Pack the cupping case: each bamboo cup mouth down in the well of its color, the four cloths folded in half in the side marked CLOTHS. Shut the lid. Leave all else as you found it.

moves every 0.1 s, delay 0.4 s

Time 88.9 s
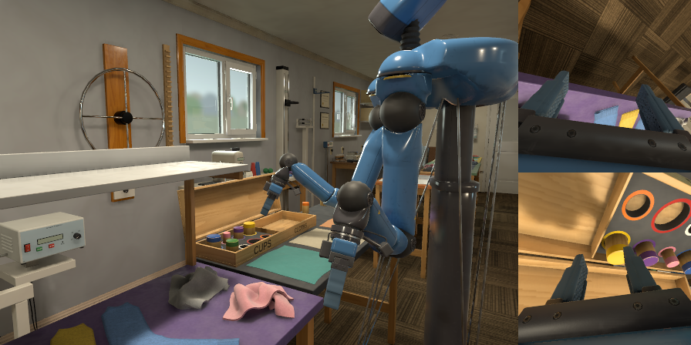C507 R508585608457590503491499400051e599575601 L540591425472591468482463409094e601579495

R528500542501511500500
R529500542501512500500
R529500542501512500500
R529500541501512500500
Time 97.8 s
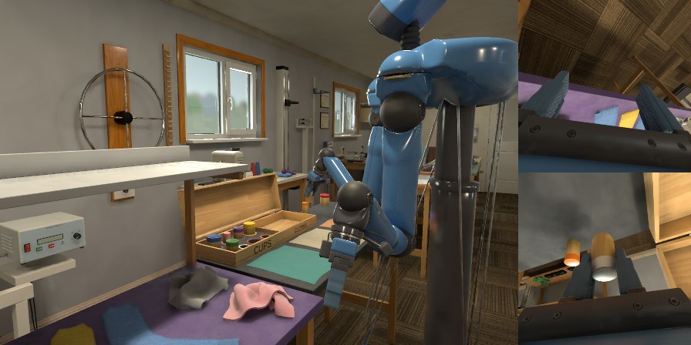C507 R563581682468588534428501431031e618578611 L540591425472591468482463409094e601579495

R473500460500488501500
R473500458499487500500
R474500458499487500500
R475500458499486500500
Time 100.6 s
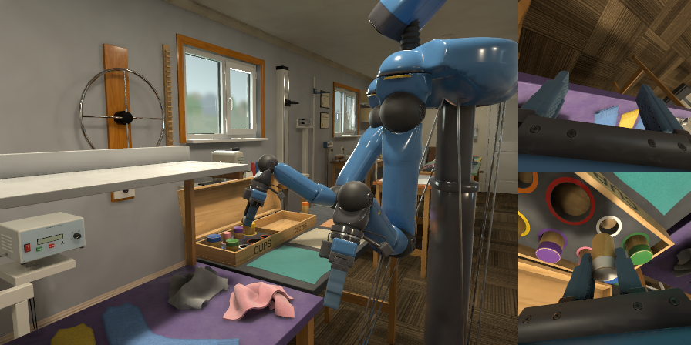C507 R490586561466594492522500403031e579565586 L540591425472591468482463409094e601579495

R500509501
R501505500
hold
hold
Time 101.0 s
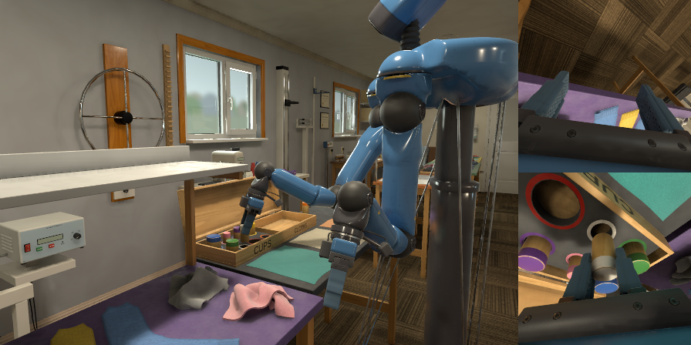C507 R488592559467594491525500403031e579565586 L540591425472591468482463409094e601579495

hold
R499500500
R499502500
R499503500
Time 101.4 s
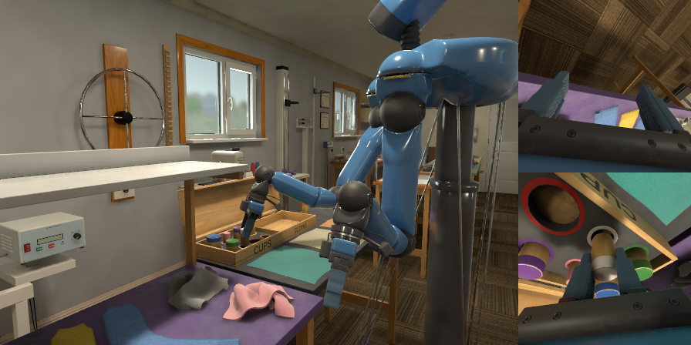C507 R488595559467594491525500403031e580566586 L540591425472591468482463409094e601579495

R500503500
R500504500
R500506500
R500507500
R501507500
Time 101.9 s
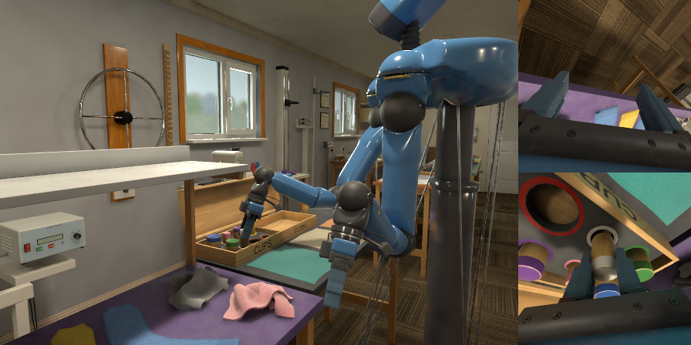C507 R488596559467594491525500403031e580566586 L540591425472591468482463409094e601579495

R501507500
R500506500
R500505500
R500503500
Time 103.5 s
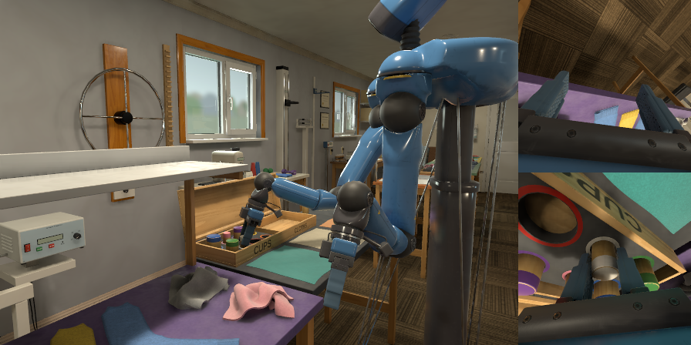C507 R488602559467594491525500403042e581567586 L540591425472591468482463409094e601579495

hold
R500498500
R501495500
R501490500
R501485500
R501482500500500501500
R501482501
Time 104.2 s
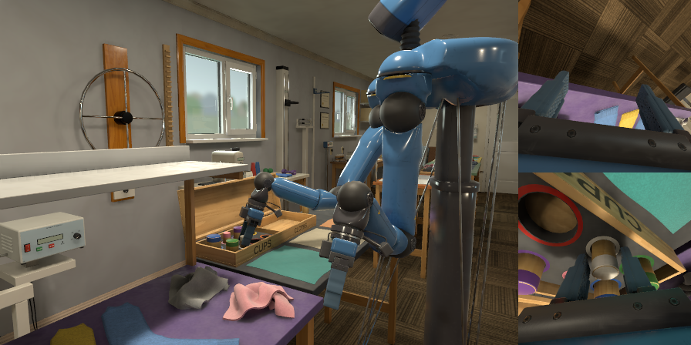C507 R488601559467594491525500403044e581566586 L540591425472591468482463409094e601579495

R501484501
R500488500500500501500
R500493500
hold
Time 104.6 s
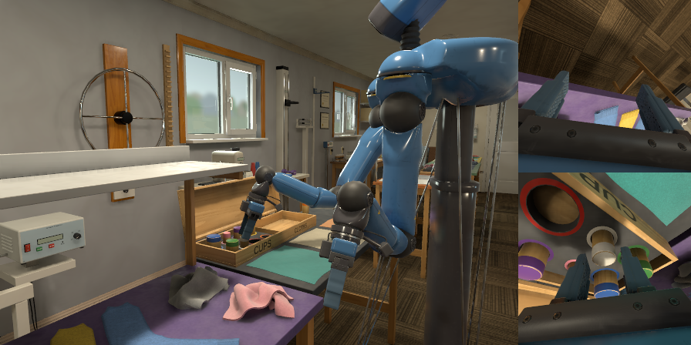C507 R488594559466594491525500403044e580566586 L540591425472591468482463409094e601579495

hold
hold
R502498504500501500528
R505496509499502501500
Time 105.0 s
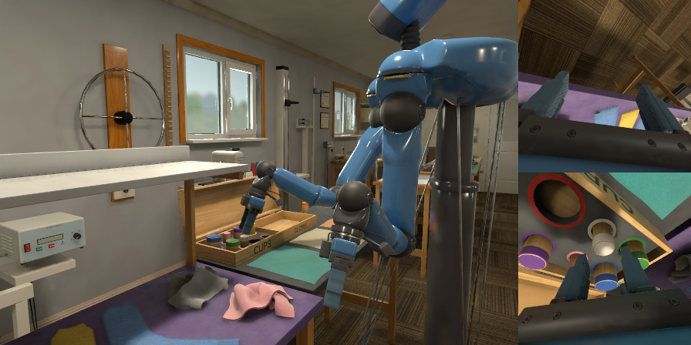C507 R488590559465593491525500403044e580566586 L540591425472591468482463409094e601579495

R508493516499503502500
R512490524500504502500
R516490533500506503500
R519491540499508503500
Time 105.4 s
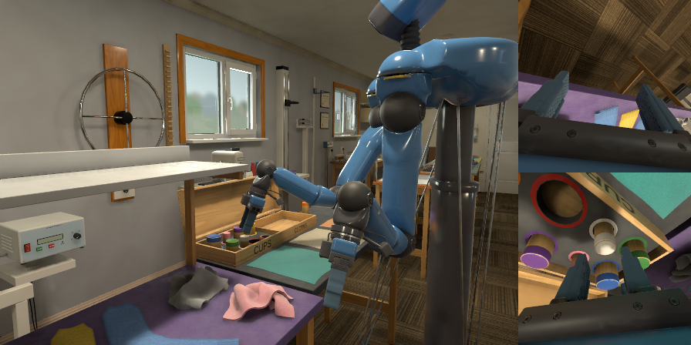C507 R489590560465593492524500403044e580566586 L540591425472591468482463409094e601579495

R520495544499509502500
R519499546500509501500
R518500547501509501500
R518500547501510501500
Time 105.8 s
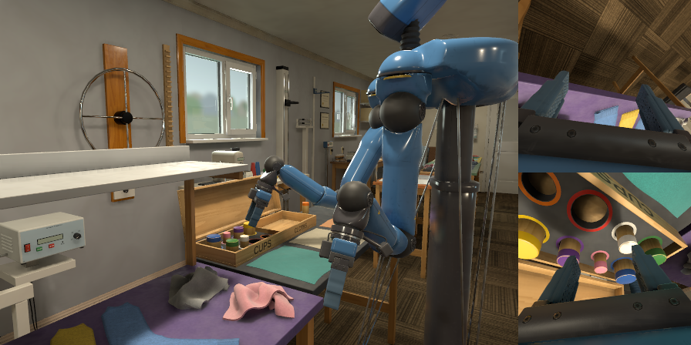C507 R495586572460592494516500401072e586569590 L540591425472591468482463409094e601579495

R519500547500510501500
R519500547500510501500
R520500546501510500500
R522500546501510500500
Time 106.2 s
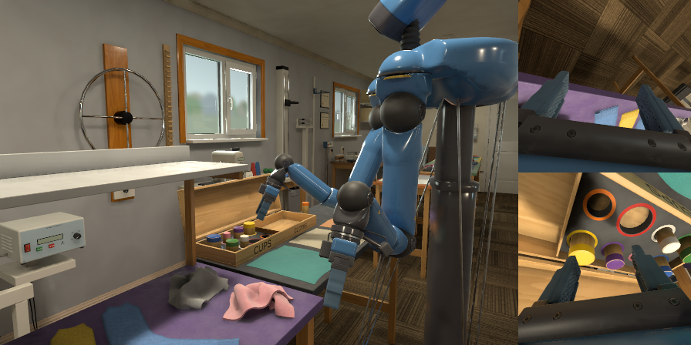C507 R504585595457590500501500400072e597574598 L540591425472591468482463409094e601579495

R524500545500511501500
R526500543500511501500
R527499542501511500500
R528499542501512500500
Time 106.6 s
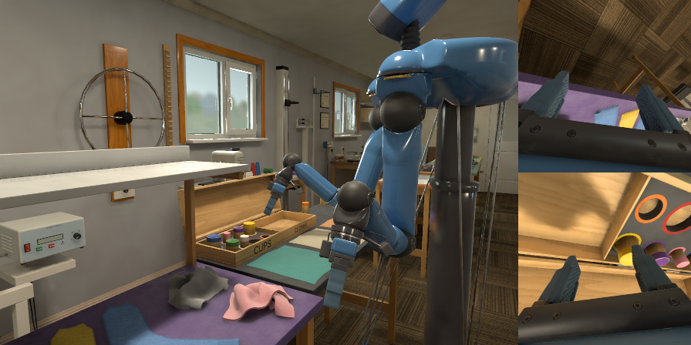C507 R512585613457590505488500401072e602576602 L540591425472591468482463409094e601579495

R529500541501513500500
R530500541501513500500
R530500542501513500500
R529500542501513500500
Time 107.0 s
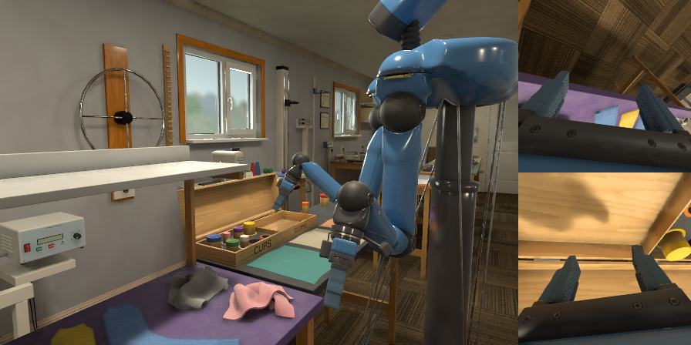C507 R523585632457590512471500404072e610578605 L540591425472591468482463409094e601579495

R529501542500513500500
R528500542500512500500
R527499543500512500500
R526500544500513499500
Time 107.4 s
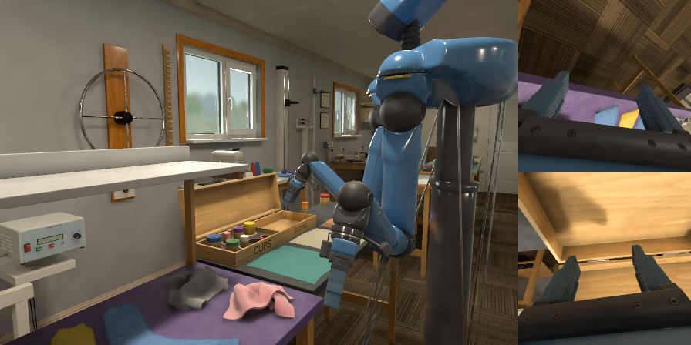C507 R536585650460589521453500412072e616579605 L540591425472591468482463409094e601579495

R525500545500513498500
R524500546500513498500
R522500546500513499500
R522500546500512499500
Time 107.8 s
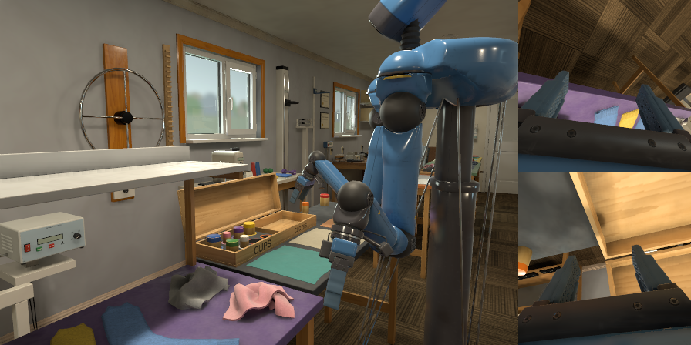C507 R550585671465589528436499423072e617579609 L540591425472591468482463409094e601579495

R522500546499512499500
R522500546499512499500
R522499545499511499500
R522499545499510499500
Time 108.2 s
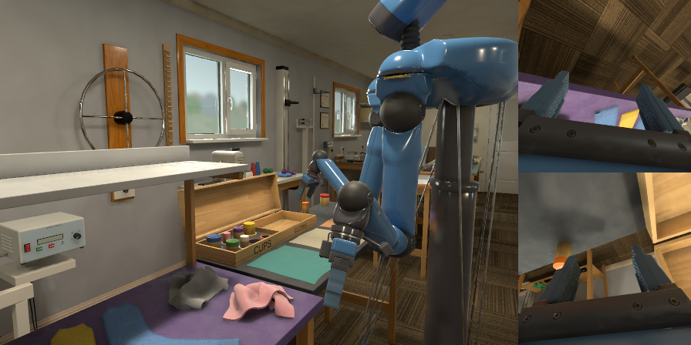C507 R559585689472590533424499435072e615577615 L540591425472591468482463409094e601579495

R522499545500509499500
R523500544500509499500
R524500544500508499500
R524499544500507500500
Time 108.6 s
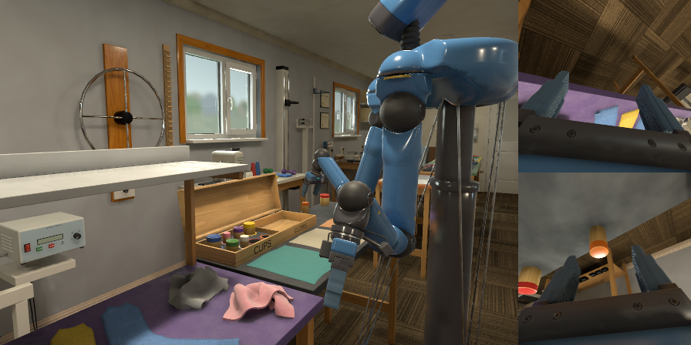C507 R570585711479591535413499451072e612573629 L540591425472591468482463409094e601579495

R524500543500506500500
R524500543501506500500
R524500544501506500500
R524500544500506499500
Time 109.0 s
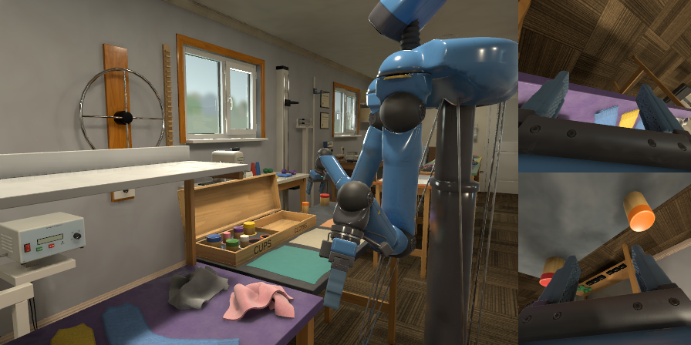C507 R579585728484592536408500460072e612570639 L540591425472591468482463409094e601579495

R523501543500506499500
R521502541500507500500
R517504536500507500500
R512506530499506500500
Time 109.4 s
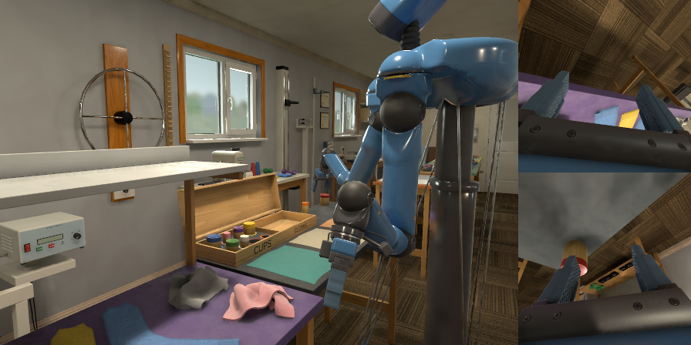C507 R592586750488592537405500470072e614560655 L540591425472591468482463409094e601579495

R507512522498505499500
R504518516497504499500
R501520509497503499500
R500518504
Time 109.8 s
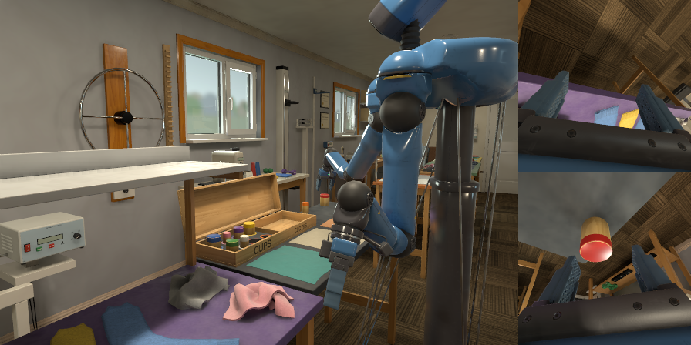C507 R599587765492592537402500479072e616552664 L540591425472591468482463409094e601579495

R499516500
R499515499
R499513500
R500511500
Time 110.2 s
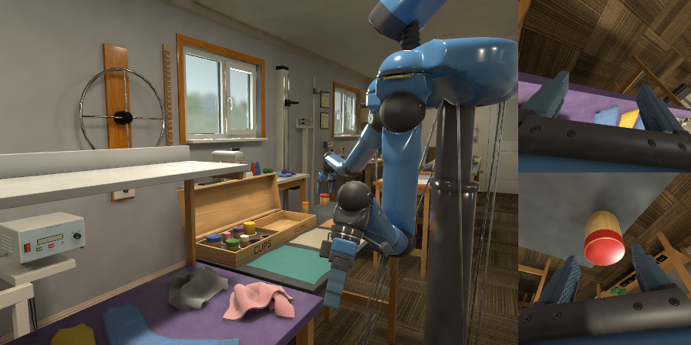C507 R601596771495594533401500484072e616543672 L540591425472591468482463409094e601579495

hold
R500502499
hold
hold
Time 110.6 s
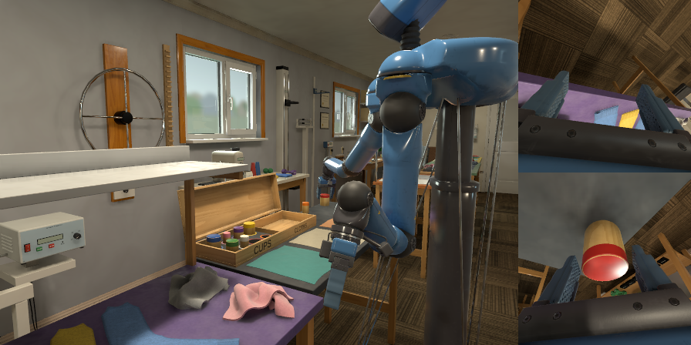C507 R601601771495594534401500484072e615543672 L540591425472591468482463409094e601579495

R500499500500500500492
hold
hold
R500500500
hold
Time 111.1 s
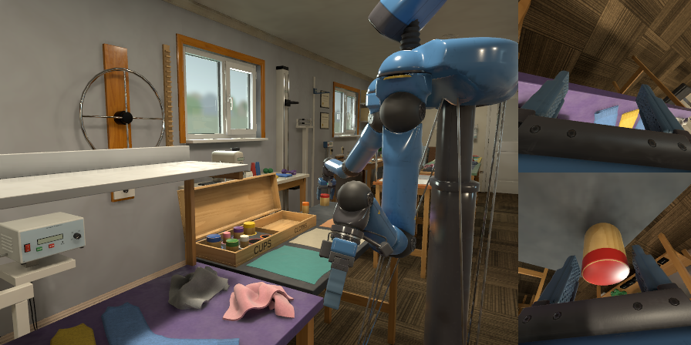C507 R601602770495594534401500484072e615544672 L540591425472591468482463409094e601579495

R500500500500500500492
hold
R500499500500500500492
hold
R500500500500500500492
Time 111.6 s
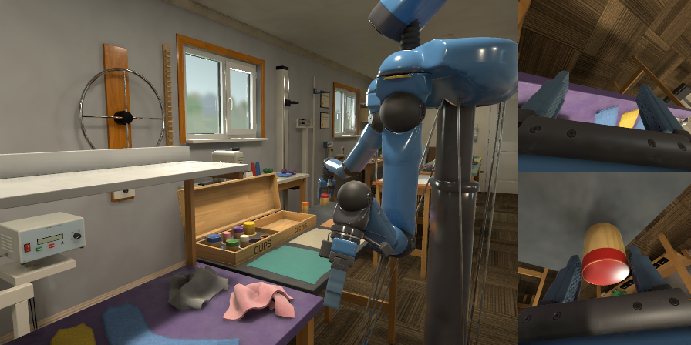C507 R601602771495594534401500484058e615544672 L540591425472591468482463409094e601579495

R500500500
hold
hold
R500495500
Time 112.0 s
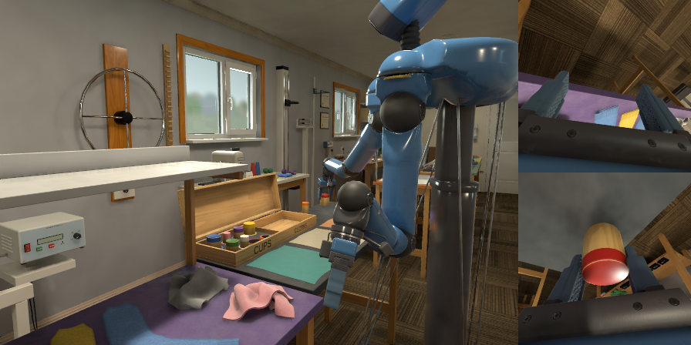C507 R601602771495594534401500484055e615543672 L540591425472591468482463409094e601579495

R500489500
R500482500
R500477500501500500500
R500475499502500501500
R501475497
R502472490502498500500
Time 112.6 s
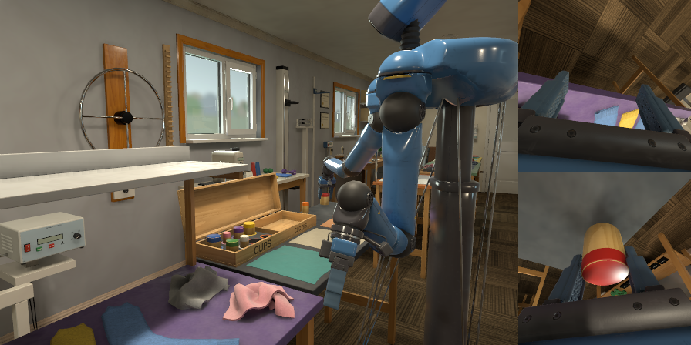C507 R601600771495594534401500484055e615543672 L540591425472591468482463409094e601579495

R501472480504495500500
R495481468503493501500
R487490459502491501500
R481495456502490500500
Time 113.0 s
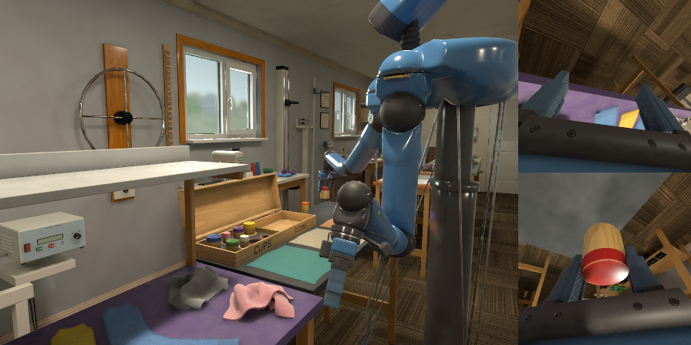C507 R601590770494593536401500484055e616545671 L540591425472591468482463409094e601579495

R479498456501491500500
R477499457500491500500
R477499458500491500500
R476499458500491501500
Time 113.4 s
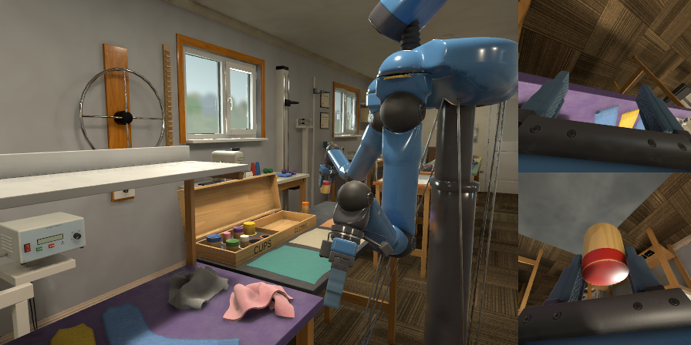C507 R599581757489591540403500474055e616556660 L540591425472591468482463409094e601579495

R476500457500491501500
R476500457500491500500
R476500457500491500500
R476501457500491501500
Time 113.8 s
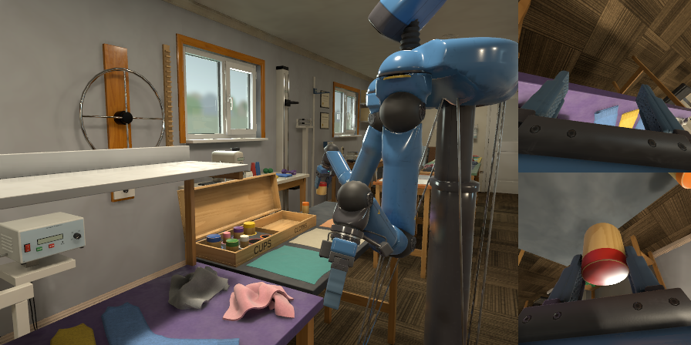C507 R589580739484590540408501462055e615565647 L540591425472591468482463409094e601579495

R476501457500491501500
R476501457501491501500
R477500457501491501500
R477500457501490501500
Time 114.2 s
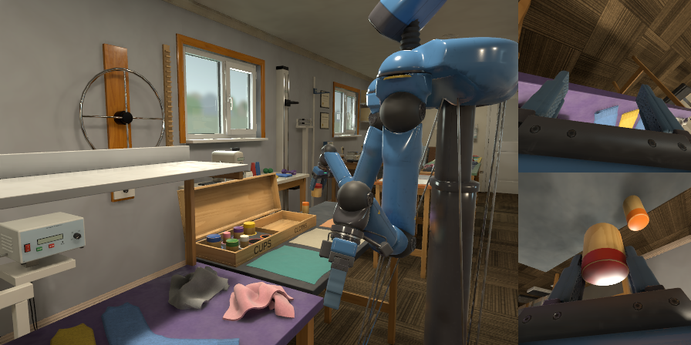C507 R579579720479590538413501450055e613571635 L540591425472591468482463409094e601579495

R476501457501490501500
R476501458500491501500
R476500458500491501500
R476501458500490501500
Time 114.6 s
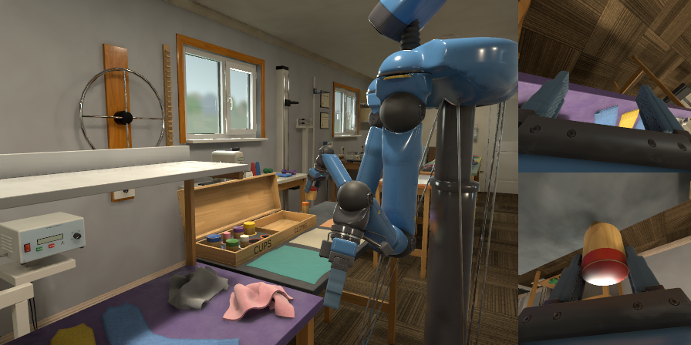C507 R569579701473589536421500439055e614575623 L540591425472591468482463409094e601579495

R476501457500490501500
R476500457500490502500
R476500458500489501500
R475500458500489500500
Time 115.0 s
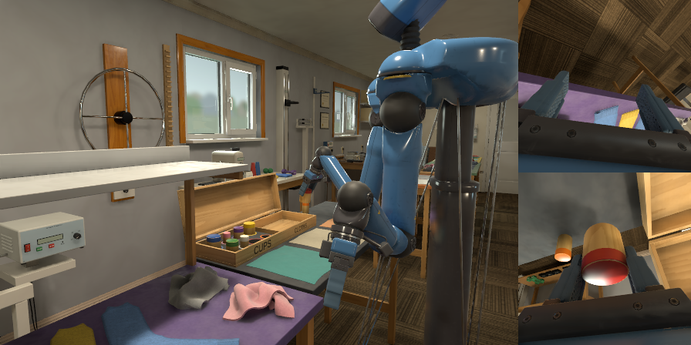C507 R558579683467588533430501428055e616578614 L540591425472591468482463409094e601579495

R475500458500488500500
R475500457499487500500
R475500457499487500500
R475500457499486500500
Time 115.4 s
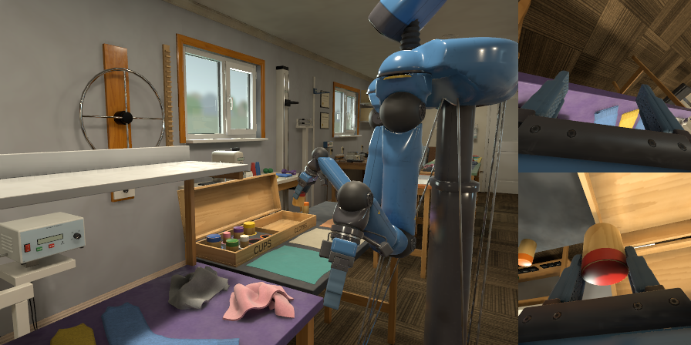C507 R548580664461588528442500418055e618579607 L540591425472591468482463409094e601579495

R475501458499486499500
R475500458499486499500
R475500458499487499500
R475500457499488498500
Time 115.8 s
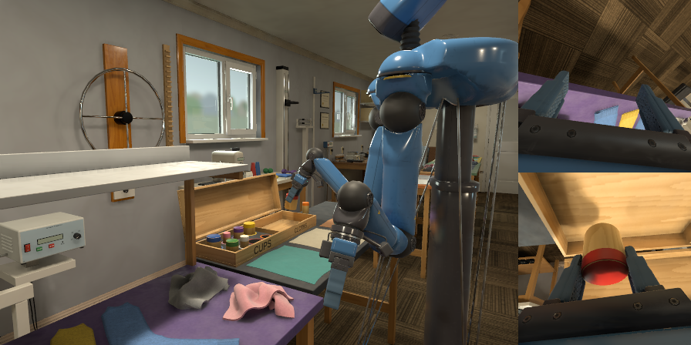C507 R537580645457588521458501409055e617579604 L540591425472591468482463409094e601579495

R476500458499489498500
R476500457499489498500
R477501457499490498500
R477501458499491498500
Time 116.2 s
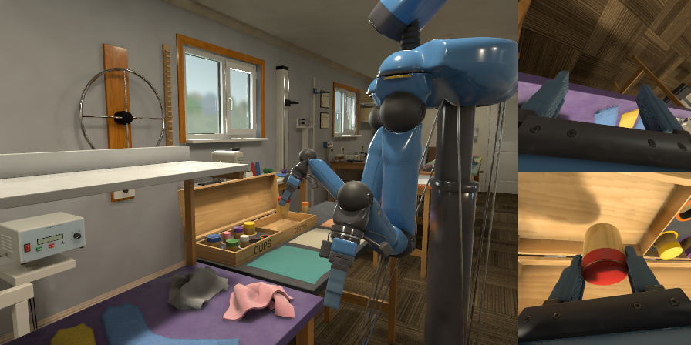C507 R527580626455589511477501403055e613578604 L540591425472591468482463409094e601579495

R477501458499491498500
R477501458500491498500
R478502459500492497500
R480503463500493497500
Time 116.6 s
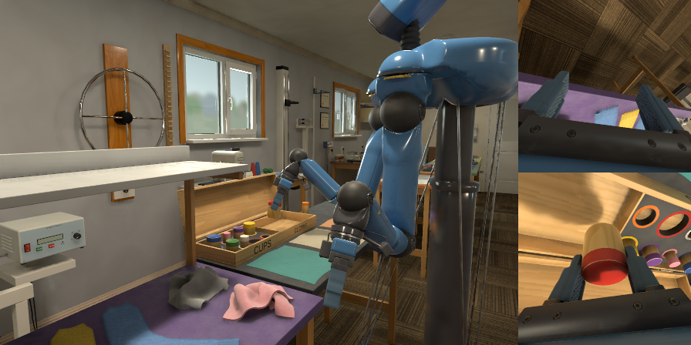C507 R515580605458591503495500400055e602576600 L540591425472591468482463409094e601579495

R483503469500494498500
R486506474500495498500
R489510479500495497500
R492514484
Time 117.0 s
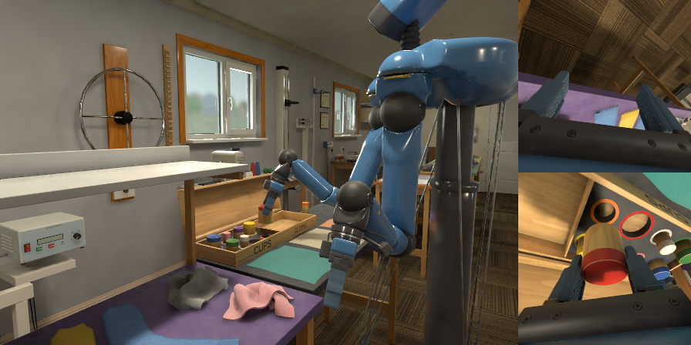C507 R506581589461592498506501400055e594573597 L540591425472591468482463409094e601579495

R494516490499498499500
R497515495
R500513499
R501511500
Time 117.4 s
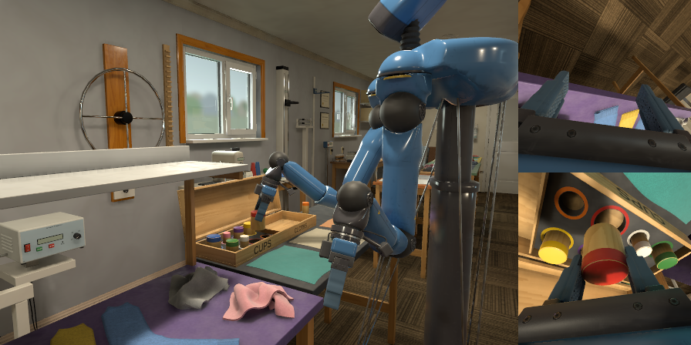C507 R500584577465594496514501401055e587570592 L540591425472591468482463409094e601579495

R500509500
R500505500
hold
hold
